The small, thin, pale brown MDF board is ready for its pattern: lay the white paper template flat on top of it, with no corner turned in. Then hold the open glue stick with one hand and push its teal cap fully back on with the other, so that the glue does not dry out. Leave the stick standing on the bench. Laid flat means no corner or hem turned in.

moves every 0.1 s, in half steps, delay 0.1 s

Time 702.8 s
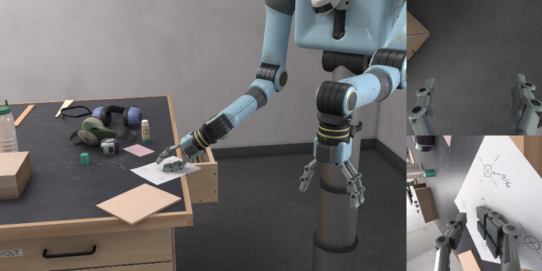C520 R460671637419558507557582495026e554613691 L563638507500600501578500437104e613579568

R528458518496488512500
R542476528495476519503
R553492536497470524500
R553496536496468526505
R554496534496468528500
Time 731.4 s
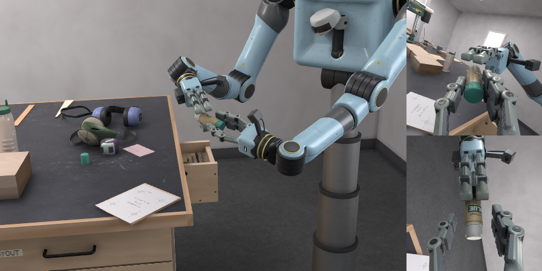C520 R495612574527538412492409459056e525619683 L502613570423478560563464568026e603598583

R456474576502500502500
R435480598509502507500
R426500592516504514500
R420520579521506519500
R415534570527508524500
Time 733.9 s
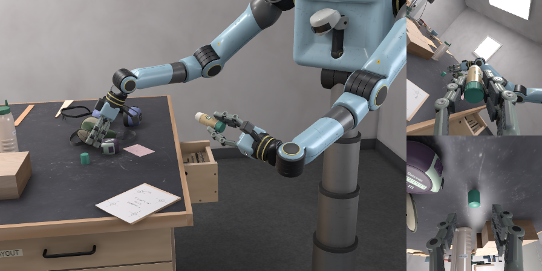C520 R400657658447584490518500402056e499600703 L502614569423479560557433549026e603597582

R502502500
R502500500500500502500
hold
hold
R484520496
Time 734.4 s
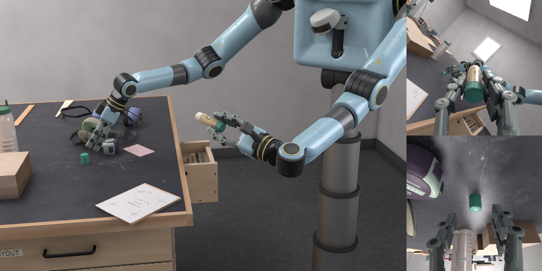C520 R400658657446584490518500402056e500601702 L502614569423479560556433548026e603597582

R469542491
R463552489
R469546489
R479532493
R490518497
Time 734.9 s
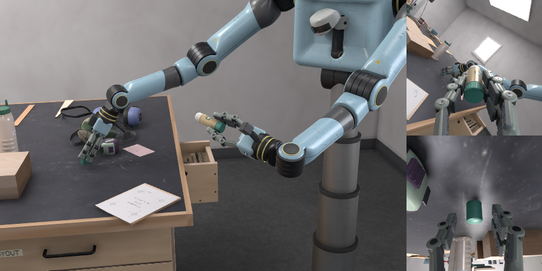C520 R393669656446584490518500402056e495595688 L501614569423479560556432548026e603597582

hold
R500502500
hold
R500500500500500500460
R502500500500500500460
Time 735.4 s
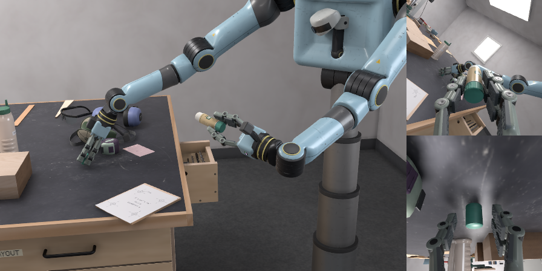C520 R392670655446584490518500402056e492590683 L502614569423479560556433548026e603597582

R502498500500500500460
R502498500500500500460
R500498500500500500468
hold
hold
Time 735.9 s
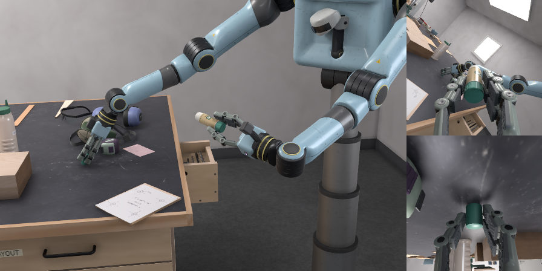C520 R392670655446584490518500402028e492590683 L502614569423479560556433548026e603597582

hold
hold
hold
R500466500
R502430500
R515410492497502493500
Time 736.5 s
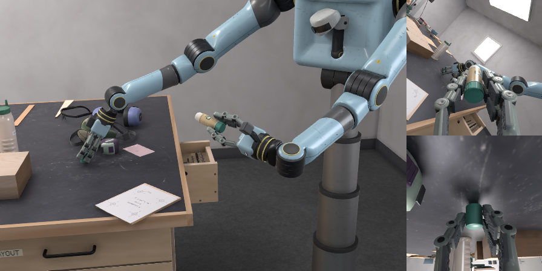C520 R391666655446584491517500402028e493591684 L502614569423479560556433548026e603597582

R536414475492504485500
R555424458487506476500
R569440445484506471500
R577450441483508467500
R582456437483508465500
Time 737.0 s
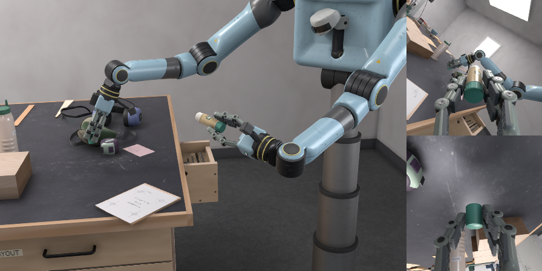C520 R403648646459590485512489401028e495596695 L502614569423479560556433548026e603597582

R582456437483508463500
R582456437483508463500
R580454437483508465500
R580452437483508465500
R582454437483508465500
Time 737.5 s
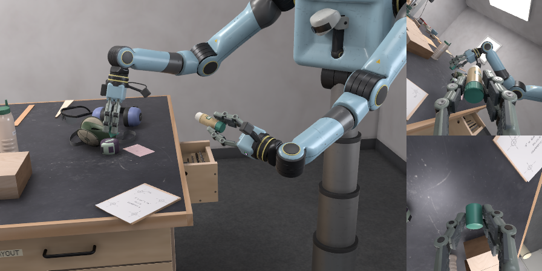C520 R423637631485595474499473404028e496596692 L502614569423479560556433548026e603597582

R582454437483508465500
R582452437483508465500
R580450437481508465500
R582452437481508463500
R582452437483510463500
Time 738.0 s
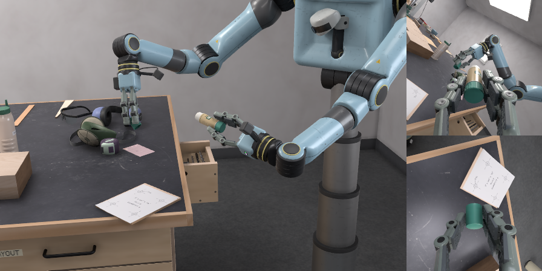C520 R443626615509591460483462409028e496597687 L502614569423479560556433548026e603597582

R580452437483510465500
R580450437483508465500
R580450437481508465500
R580450437481508465500
R580456439483508467500
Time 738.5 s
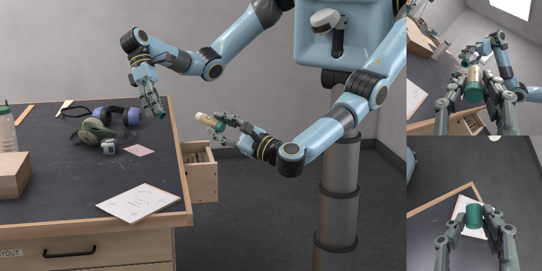C520 R463614600530578446463457417028e499598681 L502614569423479560556433548026e603597582

R578462439486506472500
R575476442489504478500
R568492447494502487500
R552504461
R527502480
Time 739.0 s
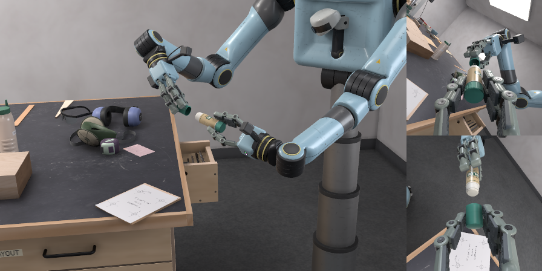C520 R481609585541567438452458423028e506603674 L502614569423479560556433548026e603597582

hold
R500498502
hold
R502500500
R508504497498502500500
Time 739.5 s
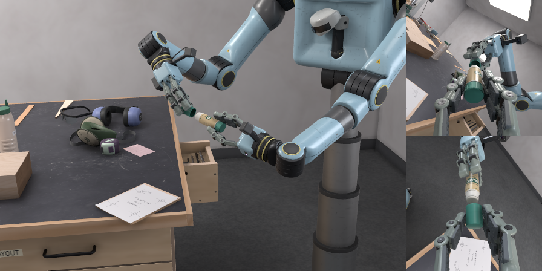C520 R483609584541566438452458423028e508604673 L502614569423479560556433548026e603597582

R513508494
R511508496498502500500
hold
hold
hold
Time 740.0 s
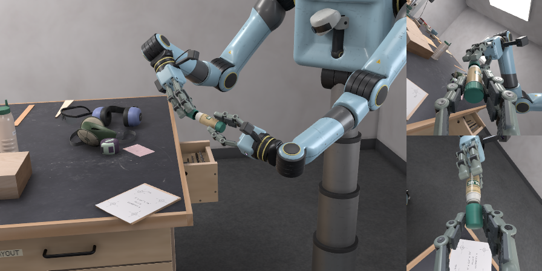C520 R485610583541565436451457424028e510606673 L502614569423479560556433548026e603597582

R504500501
R507502497
R511504494
R513502492
R516502490
R516502488500498500500
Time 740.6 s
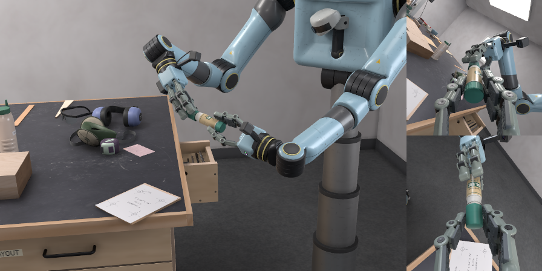C520 R486611582540566436451457424028e511607672 L502614569423479560556433548026e603597582

R514502490
hold
hold
hold
R502498502
R495496507
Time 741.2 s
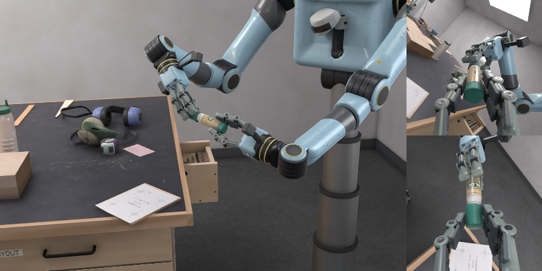C520 R487611581540566436451457424028e512607671 L503614568423478560556433548026e603597581

R488494512
R486494514
R488496510
hold
hold
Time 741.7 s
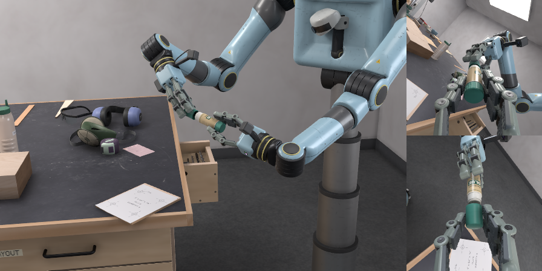C520 R484610584541566437452457424028e509606673 L502614569423479560556433548026e603597582

hold
R505498497500502500500
R509498493
R512500490
R514502490
R516502490
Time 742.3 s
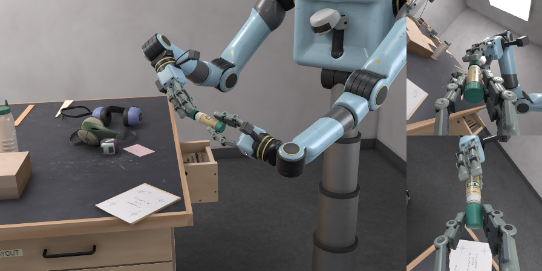C520 R485610582540566436451457424028e510606672 L502614569423479560556433548026e603597582

R516502490
R509502493
hold
hold
hold
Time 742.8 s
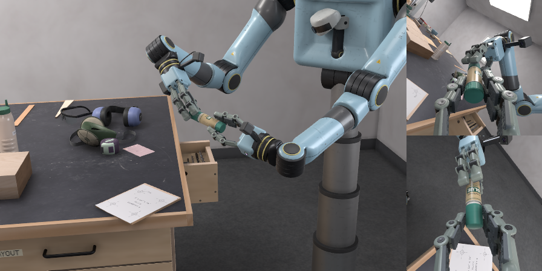C520 R488611580541566436451457424028e512607671 L502614569423479560556433548026e603597582

R509500495
R516502490
R520504485
R522504485
R518504488 L495496507
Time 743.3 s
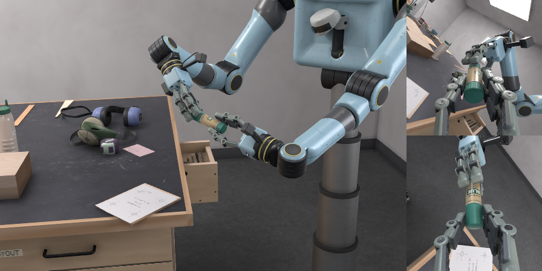C520 R490612579540566437451457424028e514608669 L503614568423479560556433548026e603597582

R513502492
hold
hold
R507500497
R500498502
R493496507
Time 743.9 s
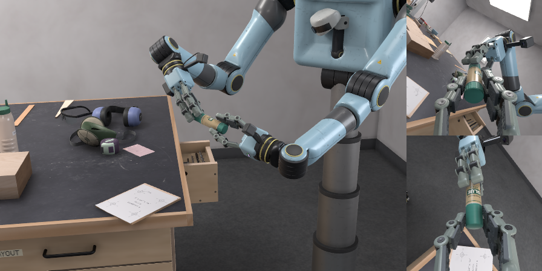C520 R490612579540566437451457424028e514608669 L503614568423479560556433548026e604597581

R491496509
R493496507
hold
hold
L504498499500500502525
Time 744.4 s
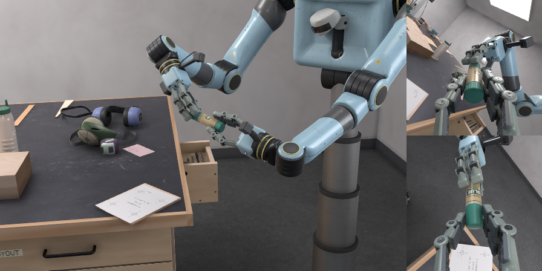C520 R488611580540566437451457424028e513607670 L501614570423479560556433548026e603597582

hold
hold
hold
hold
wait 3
R467492530
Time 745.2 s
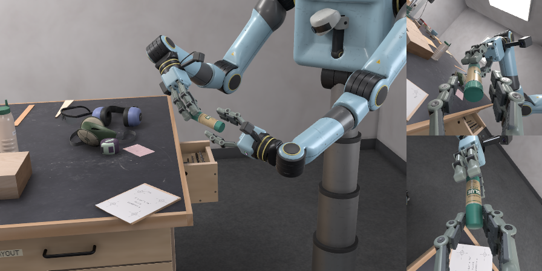C520 R488611580540566436451457424028e513607670 L502614569423478560557433548052e603597582

R436486561504502503500
R424496592513506508500
R440514604522510515500
R456528609527512520500
R462530610531514523500
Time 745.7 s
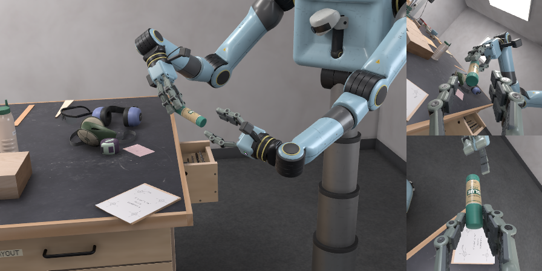C520 R476611596535572440450460423028e504604683 L501614570423479560557433548052e603597582

R464534610533514521500 L502500500
R461534612533514521500
R461534612533514521500
R463532614533514521500
R463532614533514521500
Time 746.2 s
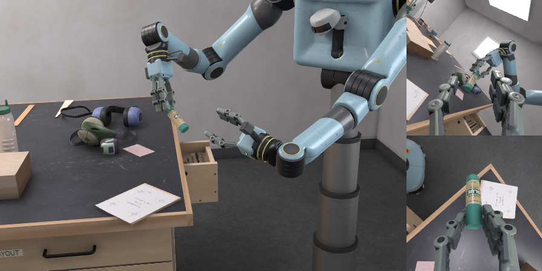C520 R466619623513591459447472420028e501602704 L502614569423478560557433548052e603597582

R463532612533514523500
R461532612533514523500
R463532612533514521500
R463530614531514521500
R463528614531514521500
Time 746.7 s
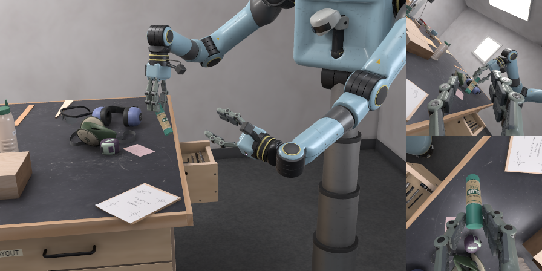C520 R456627651491599486442483421028e500595724 L502614569423478560557433548052e603597582

R463528614531514523500
R463528612533514521500
R463528612533514521500
R463528612533514521500
R465528612531514523500
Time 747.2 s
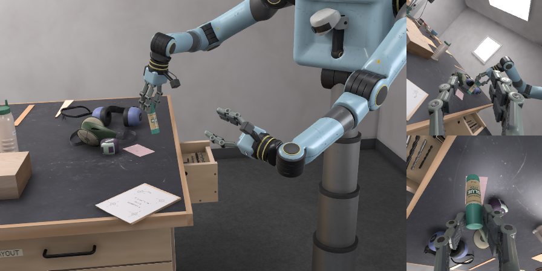C520 R447635679473595515435493425028e500583740 L502614569423478560557433548052e603597582

R468534605529514520500
R476554577522510515500
R487572547515506510500
R495566519
R501546504
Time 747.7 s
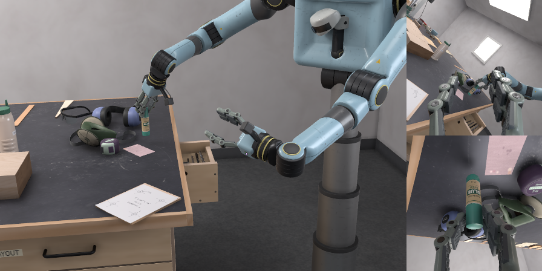C520 R439646701462584538428498430028e505585745 L502614570423479560557433548052e603597582

R502522498
hold
hold
hold
R502502500500502500530
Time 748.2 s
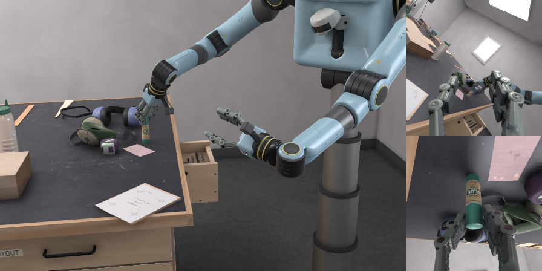C520 R439652702461583538428498430028e508591743 L502614570423478560557433548052e603597582

hold
R500500500
hold
hold
hold
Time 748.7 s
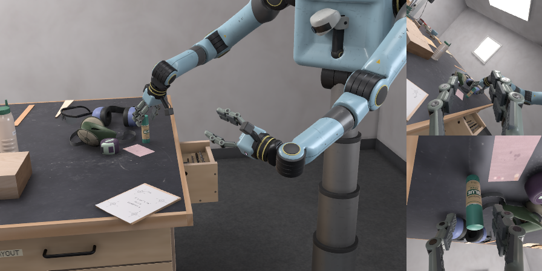C520 R439653702461584539428498431058e509592743 L502614569423478560557433548052e603597582

R507482495
R514454486
R521426479
R524410477
R523400479
R521396481
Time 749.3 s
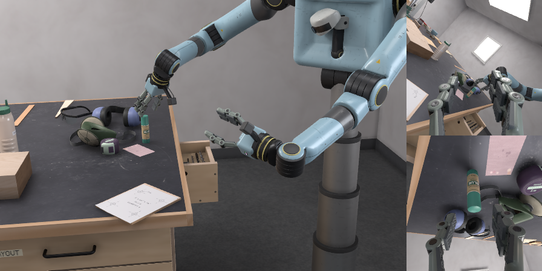C520 R443640698460583539428498431058e504583745 L502614569423478560557433548052e603597582

R516416484500500498500
R509454493
R504486499
hold
hold
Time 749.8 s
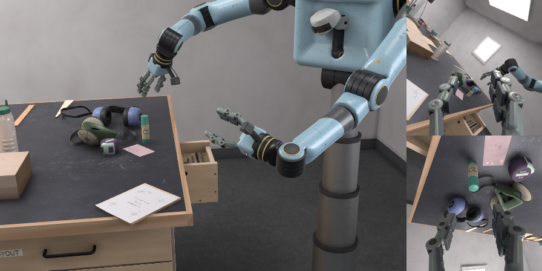C520 R446624695461584539428498431058e497567747 L502614569423478560557433548052e603597582

hold
hold
hold
hold
hold
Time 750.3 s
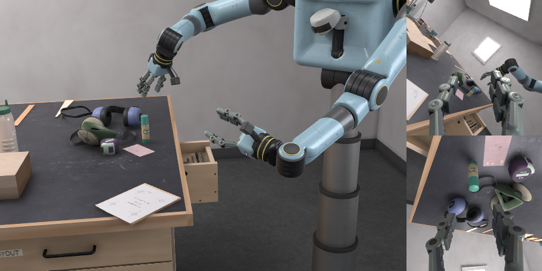C520 R446624695461584539428499431058e497568747 L502614569423478560557433548052e603597582

hold
hold
hold
hold
hold
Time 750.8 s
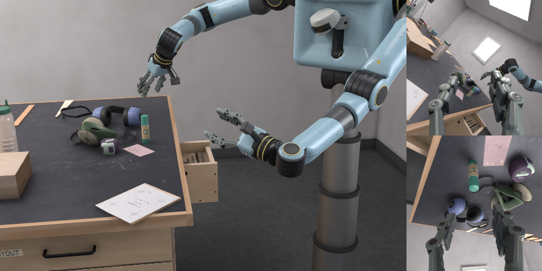C520 R446624695461584539428499431058e497568747 L502614569423478560557433548052e603597582

done
